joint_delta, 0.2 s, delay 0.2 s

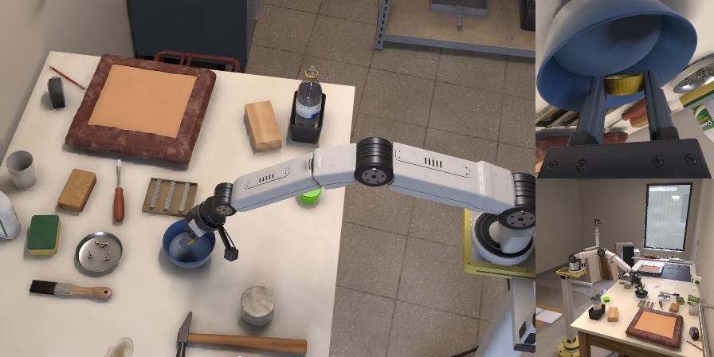R joints -2 69 56 0 27 -145, 800 30 55, 46 2 -89, 48 84 27, 30. Camera 521 1009 1626, 6 -60 -80, -99 -14 2

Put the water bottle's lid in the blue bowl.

R500531483500486500512
